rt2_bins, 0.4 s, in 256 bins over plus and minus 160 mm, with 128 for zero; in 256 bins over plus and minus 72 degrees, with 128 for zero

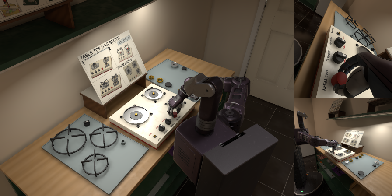R 450 -201 874, 0 -1 -100, 9 100 -1, 24, tips 12 21 104, 20 57 105, 6 59 105, -8 34 51, -17 33 46. Base. Camera -372 504 1873, 65 -41 -64, -53 -85 0

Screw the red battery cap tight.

0 128 129 128 129 128 62 229 128 131 127 128 126 127 127 127 127 128 128 126 127 129 126 128 128 128
